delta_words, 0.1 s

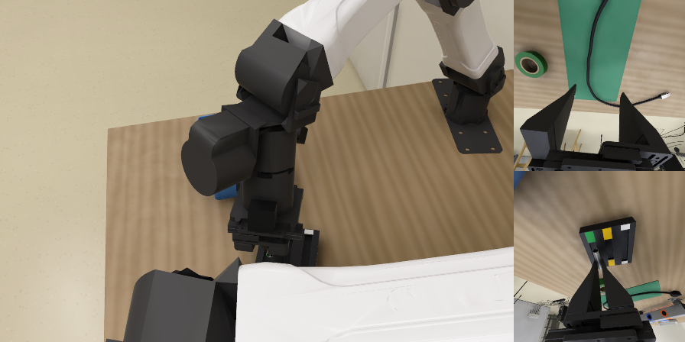R -3 555 418, -5 97 -25, 99 1 -16, 8. L -6 491 120, -2 100 0, 6 0 -100, 75. Camera 599, -3 71 70, 100 4 0

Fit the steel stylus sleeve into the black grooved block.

R left 1 down 2 near 1 tipaway 0 close 2 L right 0
